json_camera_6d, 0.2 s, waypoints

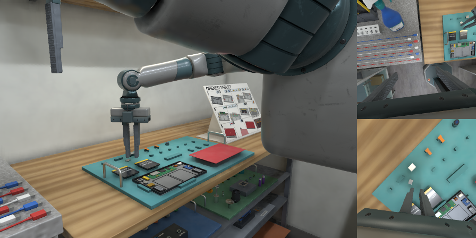R -164 124 879, 0 98 19, 99 2 -10, 20. L -270 -86 402, 0 98 20, 66 -15 74, 128. Base. Camera 345, 0 -98 -20
{"right": {"position": [-0.164, 0.124, 0.879], "rotation": [0.101, -0.189, 0.977, 0.995, 0.015, -0.100], "gripper": 0.020}, "left": {"position": [-0.270, -0.086, 0.402], "rotation": [-0.752, -0.131, 0.646, 0.659, -0.147, 0.738], "gripper": 0.128}, "base": [0.000, 0.000, 0.000]}

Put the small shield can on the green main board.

{"right": {"position": [-0.186, 0.131, 0.906], "rotation": [0.330, -0.185, 0.926, 0.944, 0.069, -0.323], "gripper": 0.020}, "left": {"position": [-0.270, -0.086, 0.401], "rotation": [-0.752, -0.132, 0.646, 0.659, -0.146, 0.738], "gripper": 0.128}, "base": [0.000, 0.000, 0.000]}
